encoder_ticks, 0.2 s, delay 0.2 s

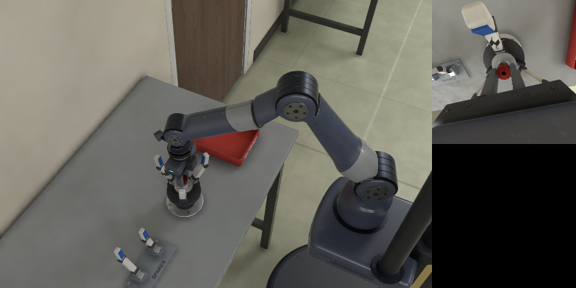R joints -19 47 67 0 66 -164, 571 176 131, 0 0 -100, 5 -100 0, 27. Torso joints 542. Camera 91 885 1315, 29 -57 -77, -89 -46 0
1833,2580,2811,2048,2803,185,27,542

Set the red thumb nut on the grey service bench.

1825,2526,2853,2048,2813,246,0,542
